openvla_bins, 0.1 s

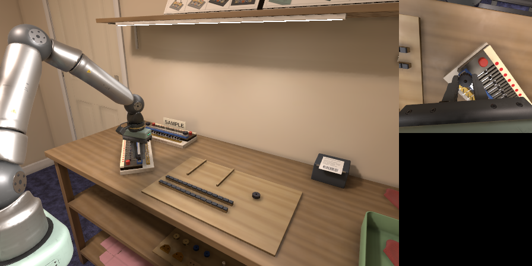R -254 95 1000, -1 92 38, -93 -14 33, 26. Base. Camera 1343, 0 -92 -38

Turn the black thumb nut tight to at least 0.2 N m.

128 128 128 128 128 128 95 128 128 128
